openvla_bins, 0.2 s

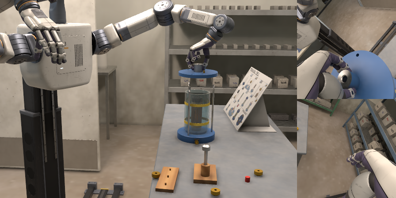R -283 -118 1060, 0 97 23, 78 15 -61, 96, tips 15 -12 123, 21 106 124, 4 106 125, -13 107 122, -28 104 102. L 224 -143 1677, -3 98 21, 93 10 -36, 30, tips 15 -24 124, 23 -69 125, 7 -68 125, -11 -43 56, -22 -42 51. Base. Camera 577, 0 -97 -23

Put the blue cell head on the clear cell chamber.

128 128 128 128 128 128 255 128 128 128 128 128 128 128 128 128 128 128 128 128 128 128 128 140 132 128 140 131 39 128 128 128 128 128 128 128 128 128 128 128 128 128 128 128 128 128 128
